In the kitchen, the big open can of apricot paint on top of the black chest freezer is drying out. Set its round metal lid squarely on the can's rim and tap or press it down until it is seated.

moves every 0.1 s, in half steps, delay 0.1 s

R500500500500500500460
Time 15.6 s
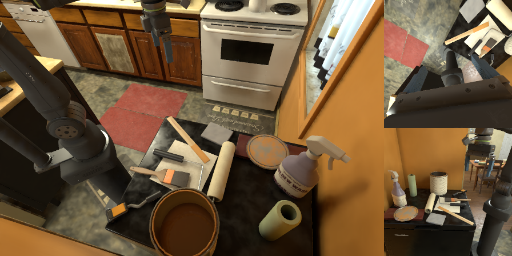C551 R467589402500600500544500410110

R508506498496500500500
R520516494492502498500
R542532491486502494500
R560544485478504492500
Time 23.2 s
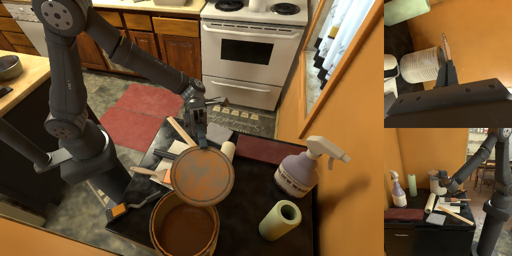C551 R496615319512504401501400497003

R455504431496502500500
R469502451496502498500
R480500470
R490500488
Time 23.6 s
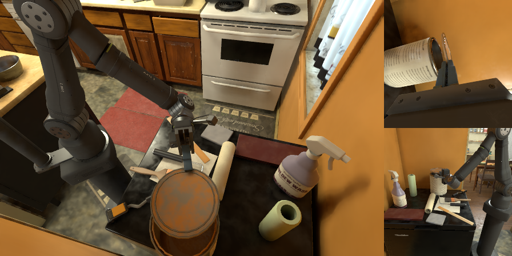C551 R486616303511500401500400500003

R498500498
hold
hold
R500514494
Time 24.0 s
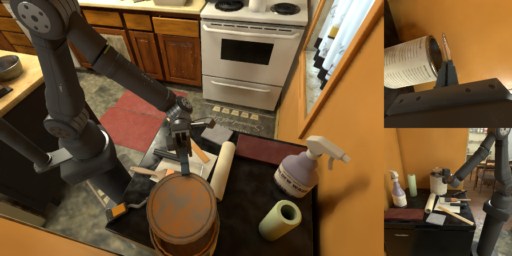C551 R486616302511500401500400500003

R500530490
R500538490
R500536492
R500530494
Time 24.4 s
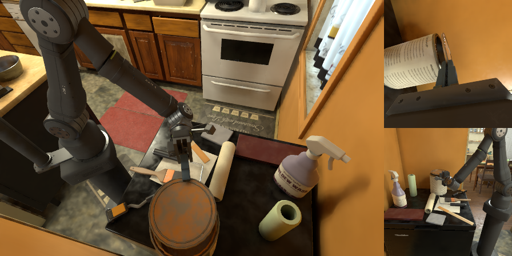C551 R486622301511500401500400500003

R500522498
hold
R500502502
hold
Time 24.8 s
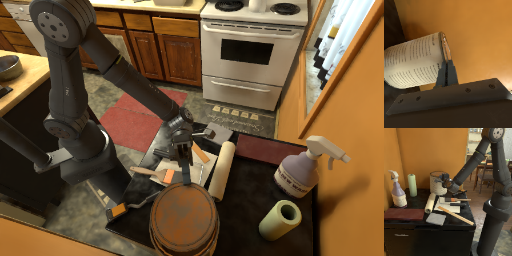C551 R486626300511500401500400500003

R500500500
R500500500500500500515
hold
hold
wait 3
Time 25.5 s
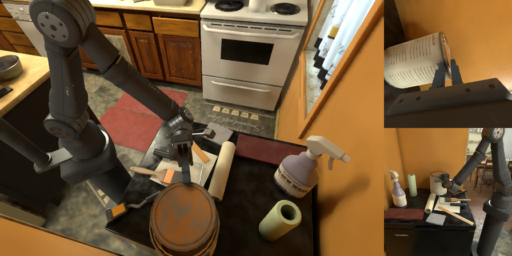C551 R486626300511500401500400500018

R500500502
R498502514508500502500
R496504526518502502500
R488506526532502503500
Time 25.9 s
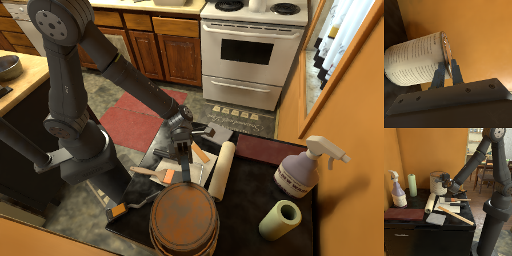C551 R485626303510507401501400493018

R484510518542500505500
R480510510546500505500
R482508504542500505500
R488504494528500502500
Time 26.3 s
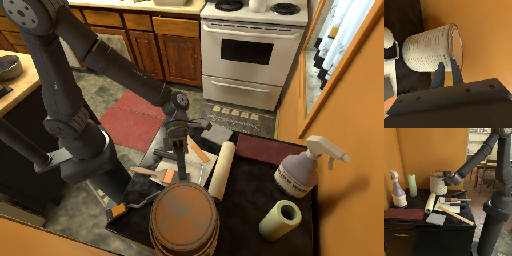C551 R482628306510534406504406466018

R496502484512500500500
R502500482
R502498480
R502500480
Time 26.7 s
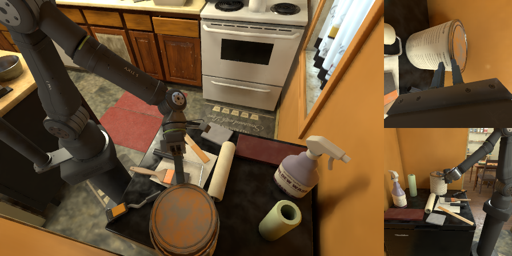C551 R481628303509542410504409458018

R502500484
R500500492
R500500496
hold
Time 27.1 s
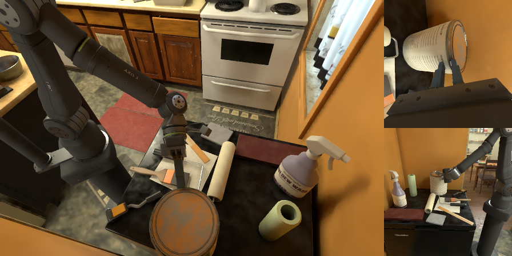C551 R481628300509542410504409458018

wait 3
R500500498
R500498500
R500488506502500500500
R498476510508500502500
R498468502524500504500
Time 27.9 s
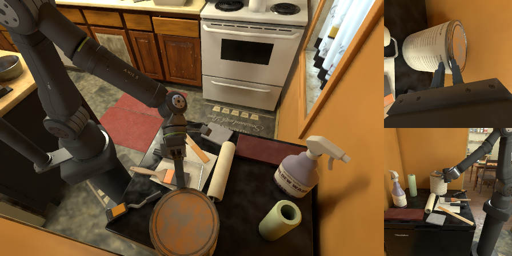C551 R481626301509544410504410457018

R500468490540500505500
R502472480548500505500
R504482474550500505500
R505494466550500505500
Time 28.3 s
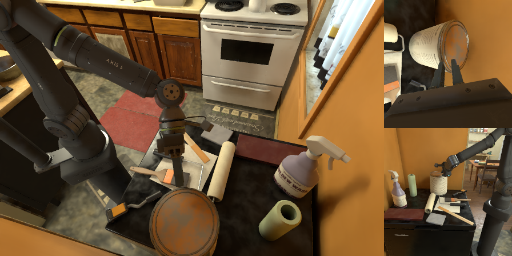C551 R481621299507565424507424436018

R505500456552500505500
R505504456550500505500
R505504454550500505500
R505504456550500505500
